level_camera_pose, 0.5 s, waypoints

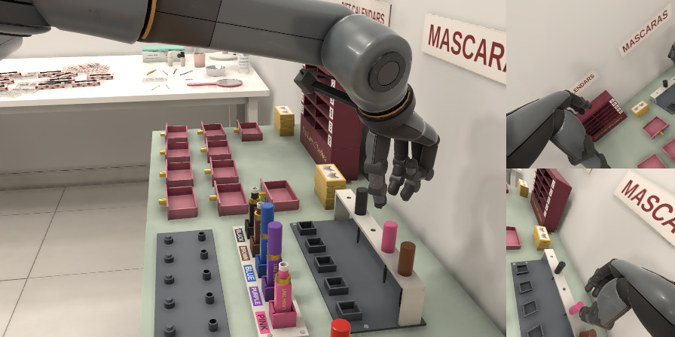R 184 299 625, -1 100 0, 74 1 67, 27, tips 17 25 123, 25 68 124, 6 69 124, -13 40 66. L -25 58 1043, 0 100 0, -99 0 -12, 96, tips 17 13 122, 29 -106 123, 6 -107 125, -18 -107 121. Base. Camera 448, 0 39 92, 100 0 0
R546575406499600500574501567027t500500500i500500500m500500500r500500500 L494514511500600500401500488096t500500500i500500500m500500500r500500500 B500500500

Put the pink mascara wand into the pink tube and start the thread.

R547587406499600500559501581027
